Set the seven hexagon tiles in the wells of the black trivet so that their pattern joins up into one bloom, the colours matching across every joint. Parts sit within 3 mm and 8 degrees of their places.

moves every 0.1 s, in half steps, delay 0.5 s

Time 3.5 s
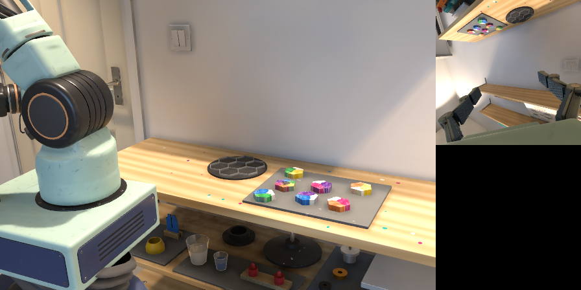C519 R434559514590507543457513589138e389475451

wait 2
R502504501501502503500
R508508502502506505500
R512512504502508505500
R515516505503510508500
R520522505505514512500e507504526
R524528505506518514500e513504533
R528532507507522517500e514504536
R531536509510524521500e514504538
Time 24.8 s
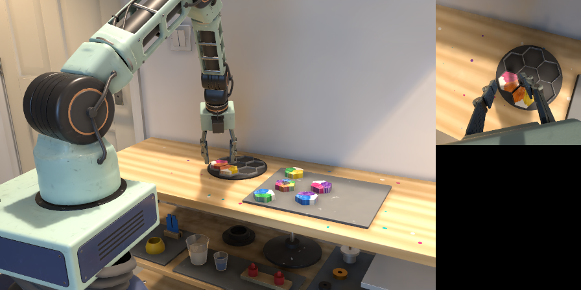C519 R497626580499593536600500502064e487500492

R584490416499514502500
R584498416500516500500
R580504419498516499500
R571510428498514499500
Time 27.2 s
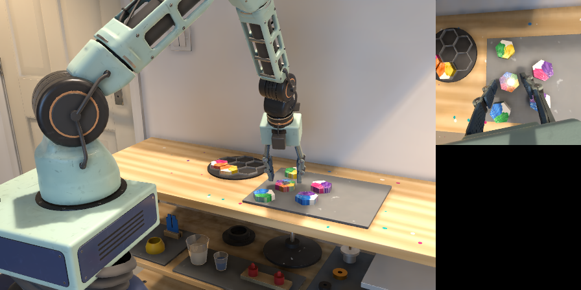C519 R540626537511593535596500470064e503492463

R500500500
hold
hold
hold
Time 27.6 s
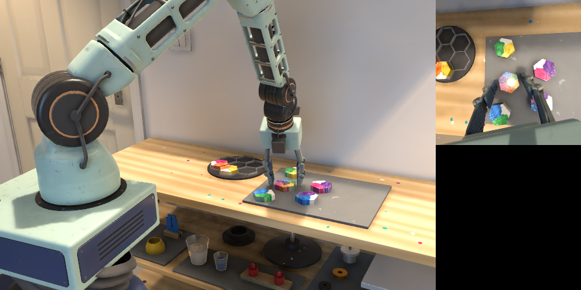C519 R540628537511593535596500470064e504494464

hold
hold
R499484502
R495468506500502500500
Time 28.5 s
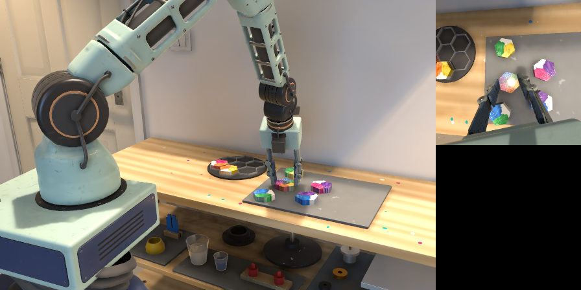C519 R540627537511593535596500470048e504493464

R436492593500534500500
R436504593500536500500
R439514588498534499500
R446520578501534498500
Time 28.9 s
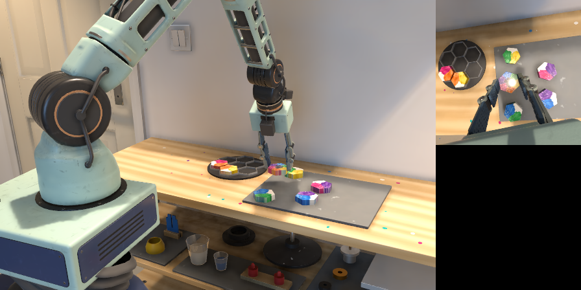C519 R534617544515593534591500459048e493486470

R456524563501534498500
R469526545501530498500
R478526531501524498500
R487524518502516501500
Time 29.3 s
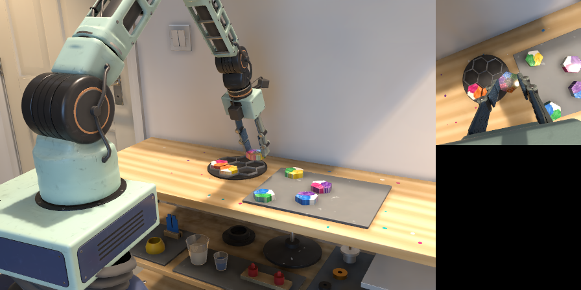C519 R521614564522593528577501436048e473488490

R493522510502510501500
hold
R500504500
R500500500500500500500
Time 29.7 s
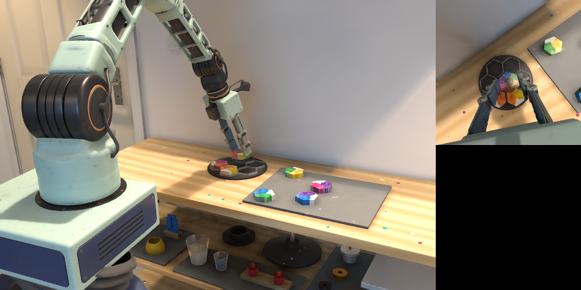C519 R511619578529593521559499419048e457498504

hold
hold
R499502502
R499504502
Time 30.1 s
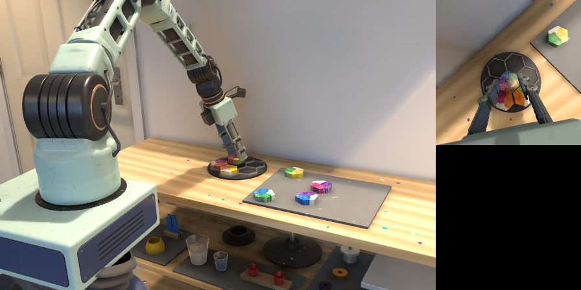C519 R510624581531593519552500414048e454503508

R500508500
R500510500
R500512500
R500512500
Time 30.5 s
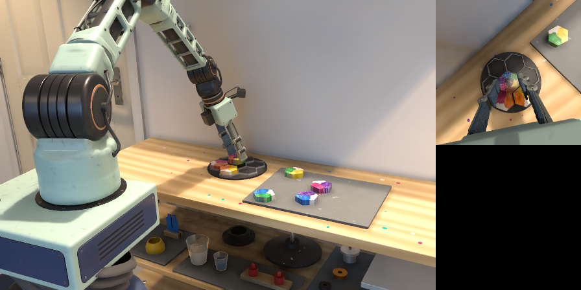C519 R510624581531593519551500414048e454503508

R500512500
R500510500
R500508500
hold
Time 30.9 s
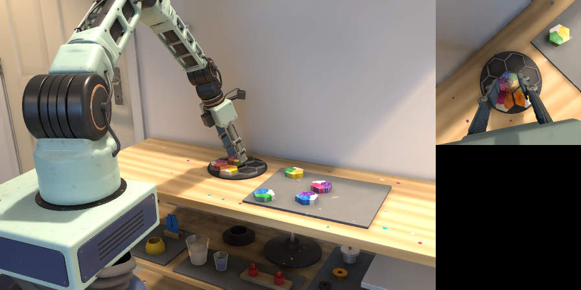C519 R510625581531593519551500414048e454504508

R500500500
hold
hold
hold
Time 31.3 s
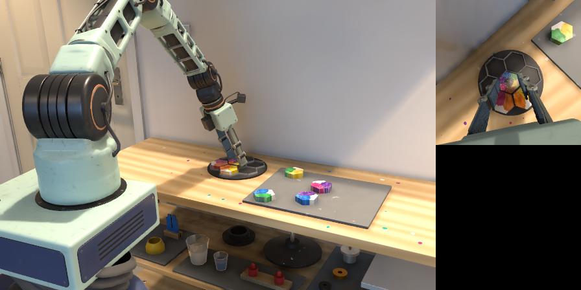C519 R510628581531593519551500414048e454506509

hold
hold
R500500500500500500515
hold
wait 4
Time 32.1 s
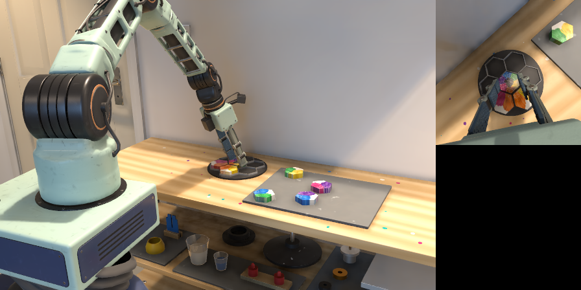C519 R510628581531593519552500414048e454506509

R502494501
R503478499
R510462494500494500500
R523452485500484500500
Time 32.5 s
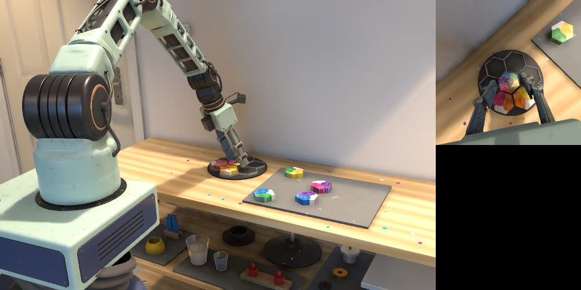C519 R510628581531593519552500414064e454506509

R547450472500472500500
R572454458500462500500
R589468446500458500500
R600482442500456500500
R597498443502454501500
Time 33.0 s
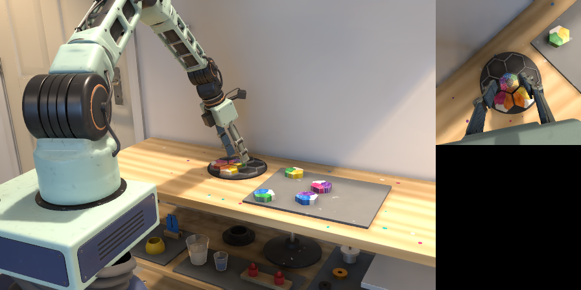C519 R510623581531593519553500415064e455502507

R585508450503456499500
R570514459501458498500
R554518468500462500500
R539520479502472501500
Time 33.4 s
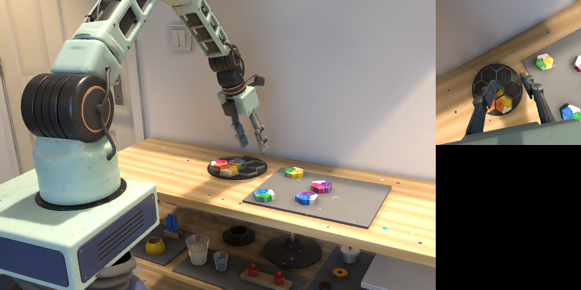C519 R524614572526593527573500432064e471493495

R525520486502484501500
R512516493500492500500
R504508497
hold
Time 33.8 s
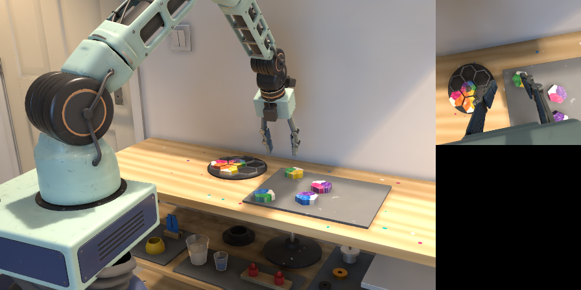C519 R543615561516593534592499460064e495495479

R498500499500500500500
hold
R500510500
R502526501
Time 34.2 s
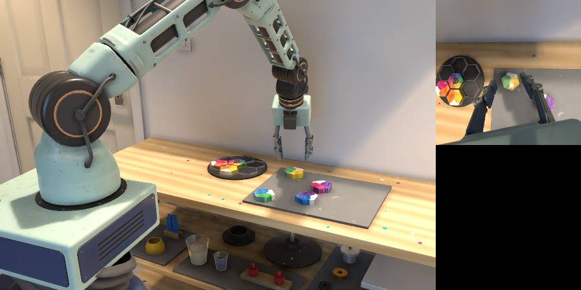C519 R549619558510593537597500474064e504501473

R502538501
R502538501
R502526501
R500512500
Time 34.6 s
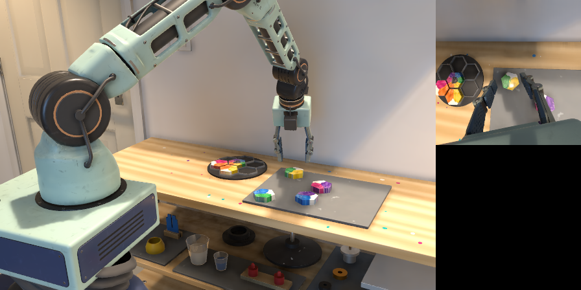C519 R549620557510593537597500475064e504501473

hold
hold
R500500500500500500476
hold
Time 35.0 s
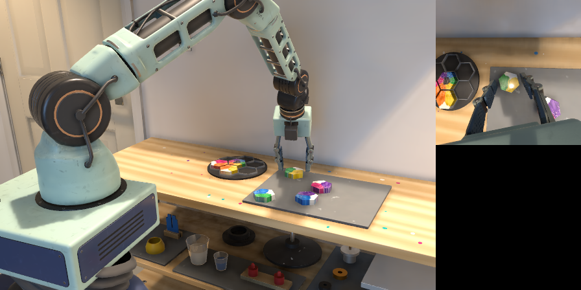C519 R549627558509593536597500474064e506505475

hold
hold
hold
hold
hold
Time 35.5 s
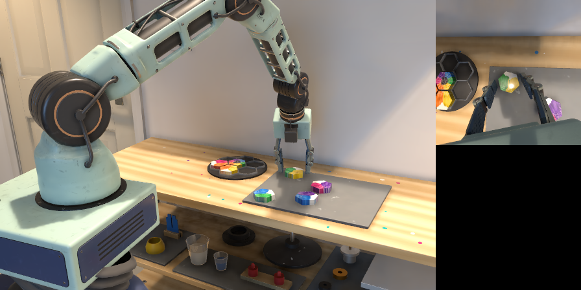C519 R549628558510593537597500474064e506506475

hold
hold
hold
R500494500
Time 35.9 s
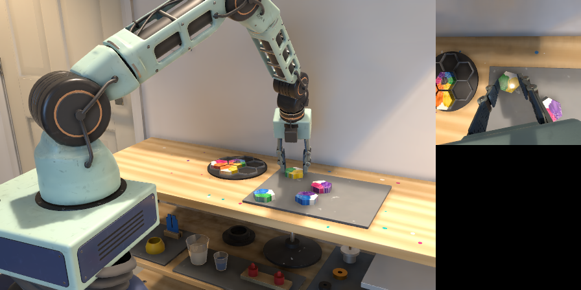C519 R549628558509593537597500474049e506506475

R499486502
R497480501500512500500
R493478501500526500500
R487476505500538500500
R483472507498546499500
R476470508498550499500
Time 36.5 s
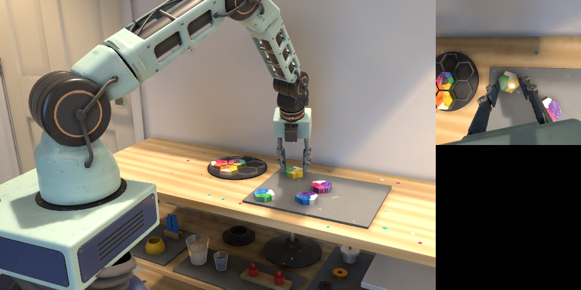C519 R549627558510593537597500474048e506506475

R465470512498550499500
R454476515498550499500
R446482518498550499500
R442490518500550500500
